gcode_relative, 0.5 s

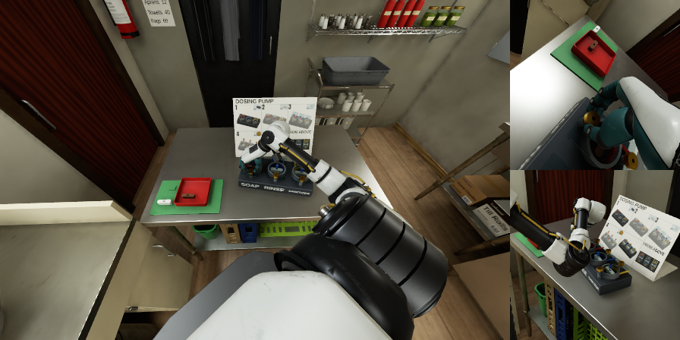R 427 -347 106, 1 -1 -100, 58 81 0, 17, tips 15 30 124, 24 62 125, 6 63 125, -10 42 56, -22 42 51. Base. Head -40 50. Camera 50 -55 682, 49 -41 -77, -64 -77 0

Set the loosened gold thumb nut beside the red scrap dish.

G91 G1 X2.0 Y0.2 Z3.0 A0.2 B0.0 C34.5 S2.2
